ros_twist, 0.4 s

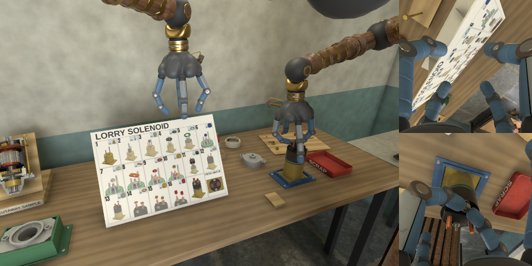R 436 -27 140, -4 -7 -100, -43 -90 8, 10, tips 0 -14 162, 118 0 176, 0 16 163, -117 0 176. L 505 384 319, 0 0 -100, -17 -99 0, 83, tips 0 51 179, 52 0 179, 0 -51 178, -52 0 179. Base. Camera -191 553 569, 86 -28 -43, -32 -95 -3

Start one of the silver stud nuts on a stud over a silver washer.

right_twist: {linear: {x: 0.003, y: 0.000, z: 0.001}, angular: {x: 0.27, y: -0.03, z: 1.55}}
right_gripper: {position: 0.015}
right_thumb: {thumb_x: 0.000, thumb_y: -0.005, thumb_z: 0.000}
right_index: {index_x: 0.000, index_y: 0.000, index_z: 0.000}
right_middle: {middle_x: 0.000, middle_y: 0.005, middle_z: -0.001}
right_ring: {ring_x: 0.000, ring_y: 0.000, ring_z: 0.000}
left_twist: {linear: {x: 0.000, y: 0.000, z: 0.000}, angular: {x: 0.00, y: 0.00, z: 0.00}}
left_gripper: {position: 0.083}
left_thumb: {thumb_x: 0.000, thumb_y: 0.000, thumb_z: 0.000}
left_index: {index_x: 0.000, index_y: 0.000, index_z: 0.000}
left_middle: {middle_x: 0.000, middle_y: 0.000, middle_z: 0.000}
left_ring: {ring_x: 0.000, ring_y: 0.000, ring_z: 0.000}
cmd_vel: {linear: {x: 0.000, y: 0.000}, angular: {z: 0.000}}
